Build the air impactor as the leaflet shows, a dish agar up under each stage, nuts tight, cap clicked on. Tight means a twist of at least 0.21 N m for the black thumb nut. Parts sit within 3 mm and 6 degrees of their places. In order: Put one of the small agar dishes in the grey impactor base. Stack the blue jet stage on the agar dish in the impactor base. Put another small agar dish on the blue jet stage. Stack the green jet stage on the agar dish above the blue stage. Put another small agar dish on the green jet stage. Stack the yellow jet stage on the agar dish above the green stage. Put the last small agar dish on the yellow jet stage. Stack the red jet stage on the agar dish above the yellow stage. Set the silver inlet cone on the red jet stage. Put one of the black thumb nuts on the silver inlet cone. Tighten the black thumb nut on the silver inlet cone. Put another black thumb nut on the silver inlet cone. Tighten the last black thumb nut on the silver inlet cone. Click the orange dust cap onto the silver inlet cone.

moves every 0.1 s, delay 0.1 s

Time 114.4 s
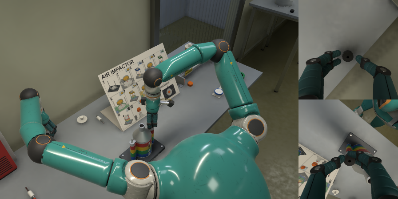C543 R505701428501600500489500401012t500485644i512507643m488521647e570637463 L380733437500600500402500520035t500526645i512474646m488475646e414673371

Lt500495500i500504500m500504500
Lt500495500i500504500m500504500
Ri500496498m500467484 Lt500495500i500504500m500504500
Lt500498500i500501500m500504500
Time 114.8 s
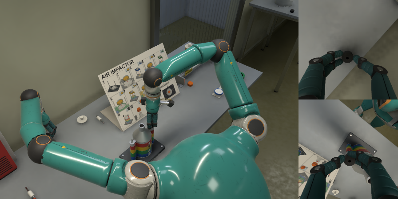C543 R505701428501600500489500401012t500485644i512507643m488521647e570637463 L380734437500600500402500520023t500520645i512479646m488480646e414673371

Lt500499500m500499500
Lt500496498i500503499m500502499
Lt500493497i500506498m500504498
Lt500491497i500507498m500506498
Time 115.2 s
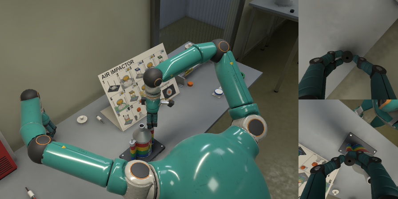C543 R505701428501600500489500401012t500485644i512507643m488521647e570637463 L380734437500600500402500520022t500519646i512480647m488481646e414673371

Ri500497499m500466484
hold
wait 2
L498501499
hold
